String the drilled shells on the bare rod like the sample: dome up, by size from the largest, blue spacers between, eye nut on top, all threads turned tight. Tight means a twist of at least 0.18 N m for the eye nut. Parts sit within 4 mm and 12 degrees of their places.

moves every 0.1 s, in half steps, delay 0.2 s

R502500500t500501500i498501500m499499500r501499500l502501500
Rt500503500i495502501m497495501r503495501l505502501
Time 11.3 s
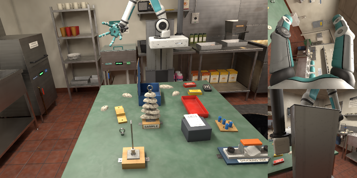C523 R453538609470507405413458525158t500410647i585472647m553573647r447573647l415472647e529449667

Rt500515504i484505505m490486505r510486505l516505505
Rt500515504i484505504m490486504r510486504l516505504
Rt500515504i484505504m490486504r510486504l516505504
Rt500510501i483505502m490486502r510486502l510503501
Rt500508500i483505501m490486501r510486501l508503500
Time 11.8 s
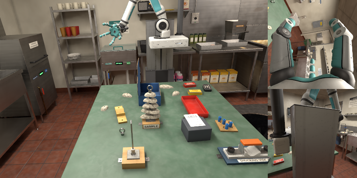C523 R453538609470507405413458525140t500422650i574476650m546563650r454563650l426476650e529449667

Rt500507500i484505501m490486501r510487501l506502500
Rt500508499i487504499m490486499r508489499l506502499
Rt500509499i490503499m490486499r506492499l506502499
Rt500510498i493503498m490486498r504494498l505502499
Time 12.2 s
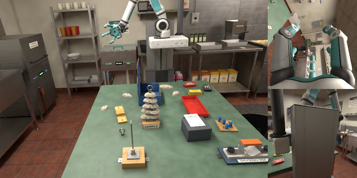C523 R453538609470507405413458525106t500433651i555482652m534547652r466547652l438480651e529449667

Rt500511497i494502498m490487497r504495498l505502499
Rt500509497i495502498m490487496r503495498l505502499
Ri495502498m490487496r503495498l505501499
Ri495502497m491487494r503496497l505501498
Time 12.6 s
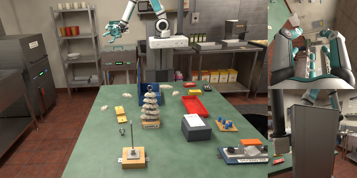C523 R453538609470507405413458525081t500443649i545485651m524533651r472539651l444482650e529449667

Ri495502497m491488493r503496497l504501498
R502498498i497501498m491488493l504501498
Rm492488492l503501499
R502498500m492489491l502501499
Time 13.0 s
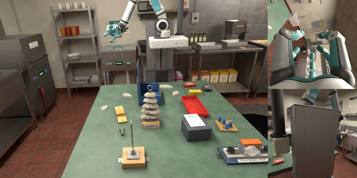C523 R453538609470507405413458525057t500451647i538488647m511516644r476532647l450484648e529449667

Rm492489491
Rm493490490
R506498500502498498500m493491489
R526494502510490493500m493491489
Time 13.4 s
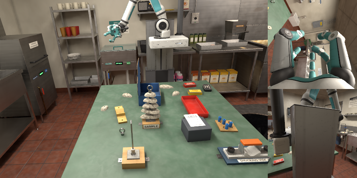C523 R453538609470507405413458525045t500451647i537488647m502503635r477531646l453485647e530449667

R546490500517480489500m494492488
R555492484527470484500m495492488
R559498463533464483500m495493487
R562506449533462487500m495494487
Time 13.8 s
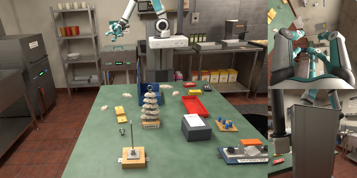C523 R457537609475513404410461518049t500451647i537488647m495493624r477531646l453485647e535447667

R566512441533460491500m496494487
R573514438536458493500m497496489
R583516437536458495500m499498491
R591516439536458497500m500499493
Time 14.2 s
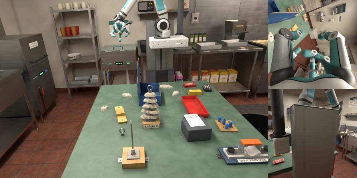C523 R473539599508540409406472480056t500451647i537488647m488484607r477531646l453485647e543445664

R598516442536458501500m500500494
R604518446535458505500m500501494
R610518449533458509500
R613518457531458514500
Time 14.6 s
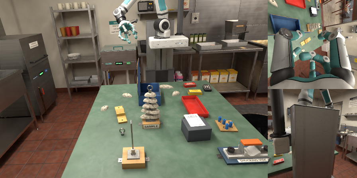C523 R494544585535563430418484445057t500451647i537488647m488482597r477531646l453485647e548445661

R615518463529456516500
R618520469527456518500
R618524475526456520500
R617534483526456522500
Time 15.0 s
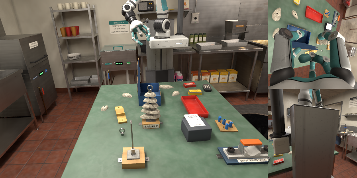C523 R519549576546580462441495419057t500451647i537488647m487483593r477531646l453485647e553444659

R614544491526458524500
R608556502524458526500
R601568510524458526500
R588576519524460530500
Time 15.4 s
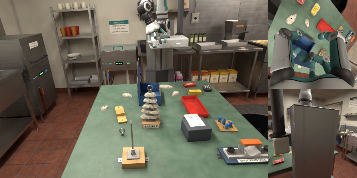C523 R545557572537593494471506404057t500451647i537488647m487483593r477531646l453485647e555445655

R574582528523462534500
R563586539519462535500
R554586548517462535500
R544584553513460537500
